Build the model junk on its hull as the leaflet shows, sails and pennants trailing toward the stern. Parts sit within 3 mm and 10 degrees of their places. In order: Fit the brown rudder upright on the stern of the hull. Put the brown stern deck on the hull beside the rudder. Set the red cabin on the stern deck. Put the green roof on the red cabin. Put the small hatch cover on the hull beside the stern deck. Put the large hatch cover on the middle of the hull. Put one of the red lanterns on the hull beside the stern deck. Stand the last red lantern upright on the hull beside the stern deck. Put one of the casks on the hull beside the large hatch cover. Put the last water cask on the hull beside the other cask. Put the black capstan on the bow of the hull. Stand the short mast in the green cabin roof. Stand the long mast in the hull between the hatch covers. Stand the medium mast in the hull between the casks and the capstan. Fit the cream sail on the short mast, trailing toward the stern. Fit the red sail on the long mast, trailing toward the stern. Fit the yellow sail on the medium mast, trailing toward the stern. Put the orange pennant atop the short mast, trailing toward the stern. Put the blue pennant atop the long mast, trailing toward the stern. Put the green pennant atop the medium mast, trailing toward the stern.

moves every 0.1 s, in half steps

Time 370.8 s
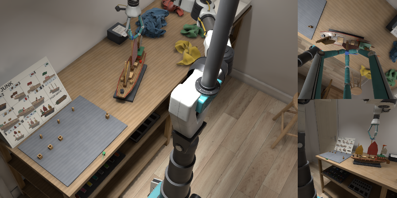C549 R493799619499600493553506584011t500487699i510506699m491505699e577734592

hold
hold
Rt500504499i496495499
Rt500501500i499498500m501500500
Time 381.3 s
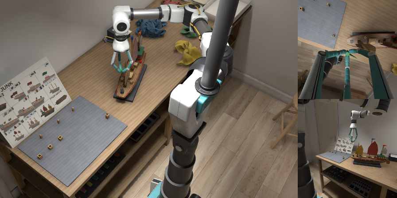C549 R480808566499600495569505572010t500490699i511506699m489506699e566740590

R522450591502426504500
R520454584502426504500
R518464574500430503500
R514492554500450503500
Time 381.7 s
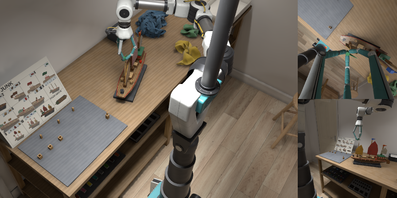C549 R484801580499600494533506594010t500490699i511506699m489506699e572736592

R508518536500472500500
R505526518
hold
R501504498502500501500
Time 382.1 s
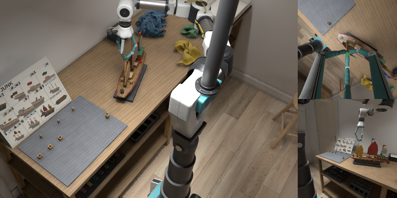C549 R484805584499600494526506596010t500490699i511506699m489506699e574737592

hold
hold
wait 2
R502500494
R507502492499500504500
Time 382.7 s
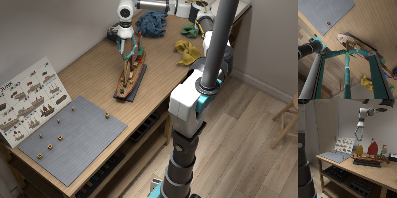C549 R485805584499600494526506596010t500490699i511506699m489506699e574737592

R508502491499500507500e527498502
hold
R504500495
R501504496
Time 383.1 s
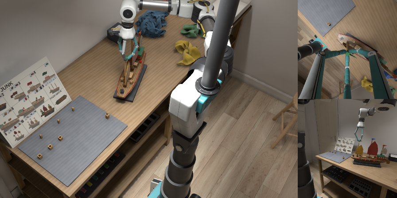C549 R485806583496600494526507596010t500490699i511506699m489506699e577737592

R498510496i492498498
R501512496m508499498
R501512496
R501512496
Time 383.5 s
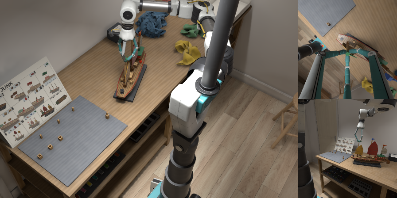C549 R485808583496600494526507596011t500490699i511506699m489507699e577737592

R498512496m508498497
R498512496t500501499
R498512496
R501512496
